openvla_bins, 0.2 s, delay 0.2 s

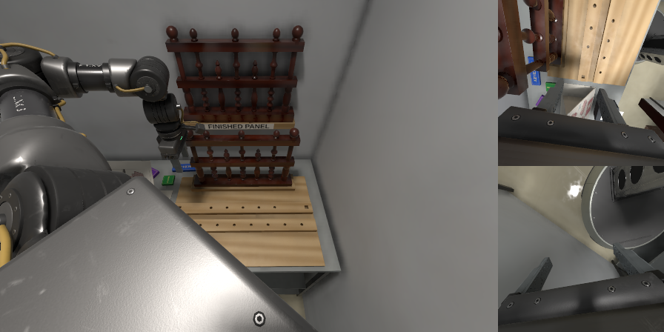R 206 863 564, -1 63 78, -77 -50 40, 110. L -226 -16 684, 0 64 77, -8 77 -64, 60. Base. Head 39 50. Camera 1609, 0 -64 -77

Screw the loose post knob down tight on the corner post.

128 128 128 128 128 128 255 128 129 128 128 128 127 139 128 128 128 128 128
